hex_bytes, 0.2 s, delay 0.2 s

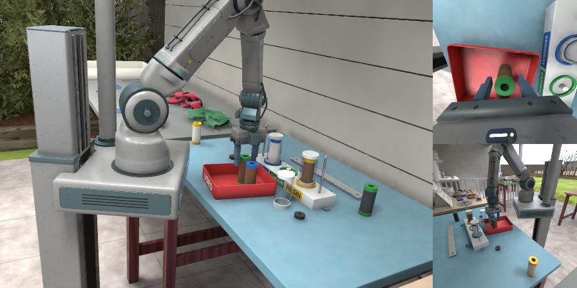R 134 477 1169, -1 100 0, 89 1 45, 56. Base. Camera 557, 3 34 94, 100 -7 0

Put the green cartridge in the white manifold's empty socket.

7FC8007128008008007EC800800800
